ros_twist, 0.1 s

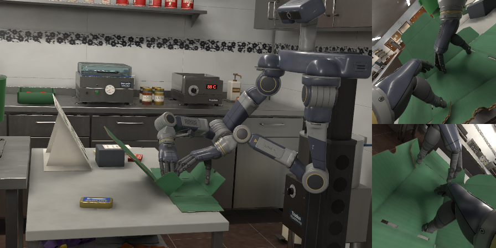R 512 -68 15, 2 2 -100, 4 100 2, 96, tips 15 -10 123, 21 105 124, 4 107 125, -13 107 122, -28 104 102. L 458 26 54, 28 -5 -96, -95 15 -28, 96, tips 15 10 123, 21 -106 124, 4 -107 125, -12 -107 122, -28 -104 102. Base. Camera 1003 1803 544, -27 -95 -16, -96 27 5

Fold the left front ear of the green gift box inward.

right_twist: {linear: {x: 0.000, y: 0.000, z: 0.000}, angular: {x: 0.00, y: 0.00, z: 0.00}}
right_gripper: {position: 0.086}
right_thumb: {thumb_x: 0.000, thumb_y: 0.000, thumb_z: 0.000}
right_index: {index_x: 0.000, index_y: 0.000, index_z: 0.000}
right_middle: {middle_x: 0.000, middle_y: 0.000, middle_z: 0.000}
right_ring: {ring_x: 0.000, ring_y: 0.000, ring_z: 0.000}
right_little: {little_x: 0.000, little_y: 0.000, little_z: 0.000}
left_twist: {linear: {x: 0.078, y: 0.077, z: 0.099}, angular: {x: -0.20, y: -0.63, z: -0.89}}
left_gripper: {position: 0.096}
left_thumb: {thumb_x: 0.000, thumb_y: 0.000, thumb_z: 0.000}
left_index: {index_x: 0.000, index_y: 0.000, index_z: 0.000}
left_middle: {middle_x: 0.000, middle_y: 0.000, middle_z: 0.000}
left_ring: {ring_x: 0.000, ring_y: 0.000, ring_z: 0.000}
left_little: {little_x: 0.000, little_y: 0.000, little_z: 0.000}
cmd_vel: {linear: {x: 0.000, y: 0.000}, angular: {z: 0.00}}
